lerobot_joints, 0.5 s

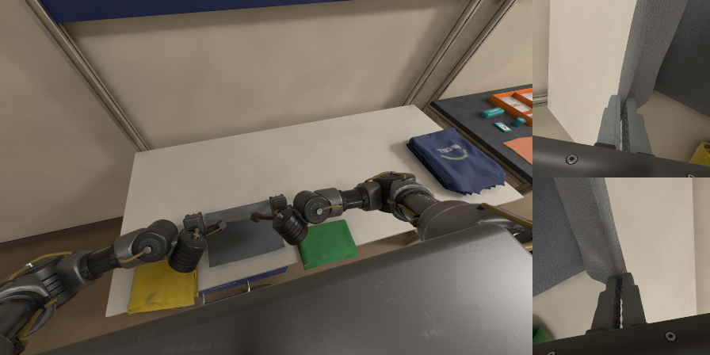R joints 42 30 -88 122 -34 -92 32, 436 -128 961, 70 0 -71, 71 0 70, 5. L joints 38 31 -80 123 -47 -91 38, 437 137 962, 70 0 -72, -72 0 -70, 5. Torso joints 918. Base. Head -14 54. Camera 121 -18 1603, 56 -14 -81, -25 -97 0
{"right_j1.pos": 42.3, "right_j2.pos": 30.5, "right_j3.pos": -88.1, "right_j4.pos": 122.1, "right_j5.pos": -33.9, "right_j6.pos": -92.2, "right_j7.pos": 32.5, "right_grip.pos": 4, "left_j1.pos": 38.1, "left_j2.pos": 31.0, "left_j3.pos": -80.1, "left_j4.pos": 122.6, "left_j5.pos": -46.7, "left_j6.pos": -91.4, "left_j7.pos": 38.0, "left_grip.pos": 4, "t1.pos": 917.7, "forward.pos": 0.0, "left.pos": 0.0, "turn_left.pos": 0.0, "pan.pos": -14.2, "tilt.pos": 54.4}

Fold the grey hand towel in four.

{"right_j1.pos": 49.1, "right_j2.pos": 24.2, "right_j3.pos": -109.5, "right_j4.pos": 117.6, "right_j5.pos": -40.9, "right_j6.pos": -94.4, "right_j7.pos": 58.8, "right_grip.pos": 5, "left_j1.pos": 46.3, "left_j2.pos": 25.3, "left_j3.pos": -103.6, "left_j4.pos": 117.7, "left_j5.pos": -54.9, "left_j6.pos": -94.3, "left_j7.pos": 66.9, "left_grip.pos": 5, "t1.pos": 917.7, "forward.pos": 0.0, "left.pos": 0.0, "turn_left.pos": 0.0, "pan.pos": -14.3, "tilt.pos": 54.4}
